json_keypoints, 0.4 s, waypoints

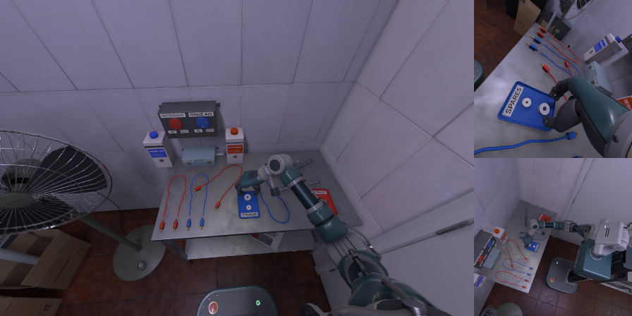R 489 -84 50, 0 0 -100, 18 98 0, 43, tips 15 18 125, 24 76 125, 6 76 126, -10 40 66, -21 39 59. Base. Camera 132 -9 679, 67 -5 -74, -8 -100 0
{"arm": {"points": [489.4, -83.8, 169.7, 483.2, -115.1, 49.9, 494.4, -53.3, 49.6], "thumb": [14.8, 18.0, 124.6], "index": [23.8, 75.7, 125.2], "middle": [6.0, 76.0, 125.6], "ring": [-9.9, 40.0, 66.1], "little": [-21.5, 39.4, 59.2]}, "base": [0.0, 0.0, 0.000]}

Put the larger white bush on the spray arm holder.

{"arm": {"points": [489.3, -84.0, 161.7, 483.6, -110.7, 41.8, 493.2, -57.6, 41.7], "thumb": [14.8, 24.0, 124.6], "index": [23.8, 70.7, 125.2], "middle": [6.0, 70.0, 125.6], "ring": [-9.9, 39.9, 66.1], "little": [-21.2, 39.5, 58.5]}}
